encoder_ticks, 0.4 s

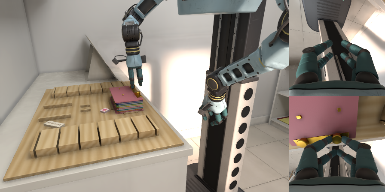R joints 32 50 -72 120 -131 83 -4, 304 -155 880, -7 3 -100, -33 -94 0, 18, tips 19 -17 131, 19 17 131, -19 6 127, -19 -6 127. L joints 32 45 -114 110 -140 38 3, 74 86 760, -31 -35 -88, 22 -93 29, 19, tips 19 18 131, 19 -18 131, -19 -18 131, -19 18 131. Torso joints 831. Base. Camera 666 633 1140, -43 -84 -34, -89 46 -2
2415,2618,1223,3417,560,2992,2003,18,19,-17,131,19,17,131,-19,6,127,-19,-6,127,2408,2556,751,3301,453,2481,2082,19,19,18,131,19,-18,131,-19,-18,131,-19,18,131,831,0,0,2048

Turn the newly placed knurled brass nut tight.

2302,2577,1351,3414,491,3014,2661,3,19,-4,126,19,-3,122,-19,-1,123,-19,1,123,2408,2556,751,3301,452,2480,2082,20,19,18,131,19,-18,130,-19,-18,130,-19,18,130,831,0,0,2048
